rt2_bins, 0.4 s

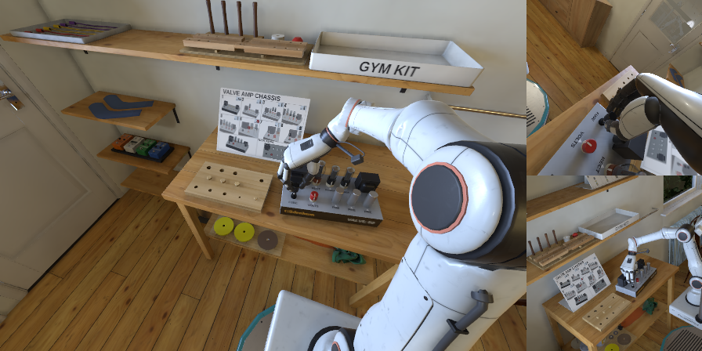R 490 220 132, 0 0 -100, -33 94 0, 16, tips 21 47 176, 34 84 178, 9 84 178, -14 61 79, -31 59 72. Base. Head 19 47. Camera 17 183 680, 64 22 -73, 32 -95 0

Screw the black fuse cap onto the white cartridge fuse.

0 129 129 120 126 129 128 253 129 129 127 128 128 128 128 127 127 128 128 128 128 128 128 128 128 128 128 128
